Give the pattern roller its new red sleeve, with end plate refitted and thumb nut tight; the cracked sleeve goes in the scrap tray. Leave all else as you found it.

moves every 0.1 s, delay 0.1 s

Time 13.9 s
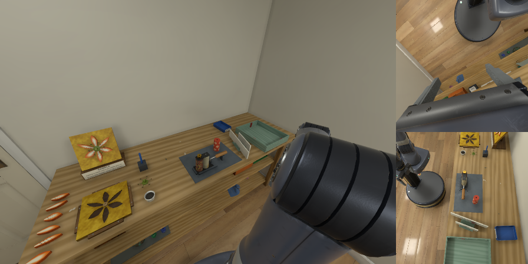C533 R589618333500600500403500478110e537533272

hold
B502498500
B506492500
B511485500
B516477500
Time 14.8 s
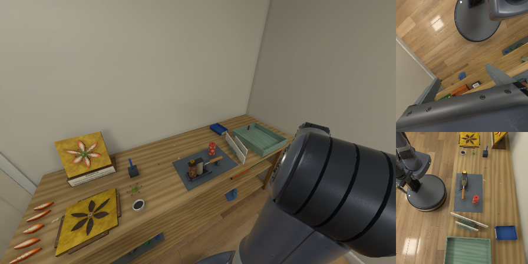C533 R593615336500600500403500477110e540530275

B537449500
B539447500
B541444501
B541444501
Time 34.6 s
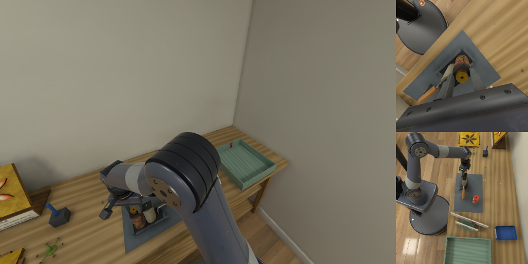C533 R433645322500600500401500515038e495540286

R501500500500550500500
R501499500500539500476
R501499500500522500500
hold
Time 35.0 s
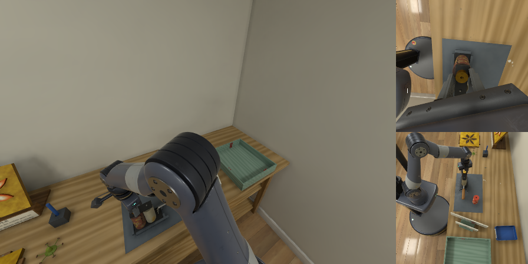C533 R433645322500600500425500566027e495540286

hold
R501499500500496500500
R501499500500475500500
R501499500500453500500
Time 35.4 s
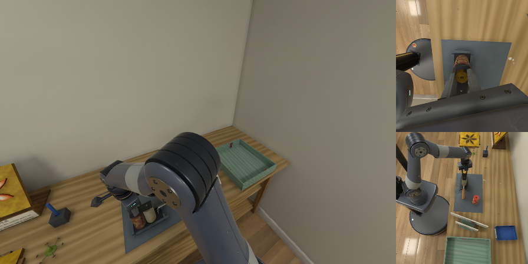C533 R433645322500600500416500555026e495540286

R501499500500443501500
R501499500500441501500
R501499500500441500500
R501499500500441500500
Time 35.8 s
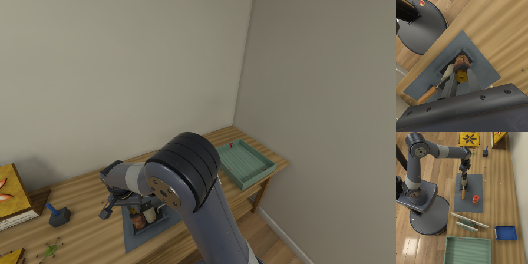C533 R433645322500600500404500472026e495540286

R501499500500440501500
R501499500500440501500
R501499500500440500500
R501500500500440500500
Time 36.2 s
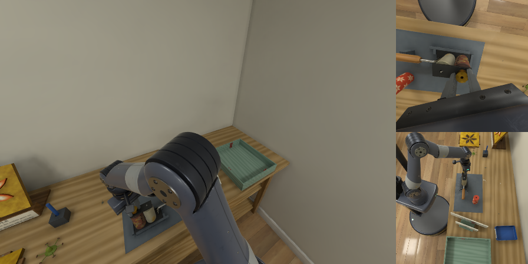C533 R433645322500600500461500408026e495540286

R501499500500439500500
R502499500500441501500
R502499500500441500500
R501500500500440500500
